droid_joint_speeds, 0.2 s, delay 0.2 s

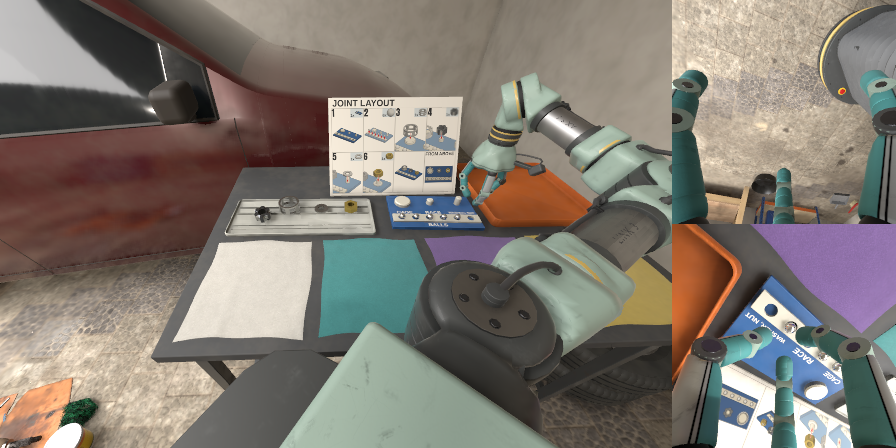R joints 88 118 -77 87 -136 128 54, 112 -721 104, 0 0 -100, 65 76 0, 27, tips 0 -21 147, 19 11 147, -19 11 147. L joints -14 113 25 123 -99 104 -83, 336 391 170, 0 0 -100, 0 -100 0, 142, tips 0 82 147, 71 -41 147, -71 -41 147. Torso joints 247. Base. Head -52 42. Camera 74 -67 489, 46 -58 -67, -79 -62 0

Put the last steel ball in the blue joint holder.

[-0.42, 0.13, 0.31, -0.21, 0.19, 0.01, -0.85, 0.80, 0.000, 0.000, 0.000, 0.000, 0.000, 0.000, 0.000, 0.000, 0.000, 0.00, 0.00, 0.00, 0.00, 0.00, 0.00, 0.00, 0.00, 0.000, 0.000, 0.000, 0.000, 0.000, 0.000, 0.000, 0.000, 0.000, 0.000, 0.000, 0.000, 0.00, 0.00, 0.00]
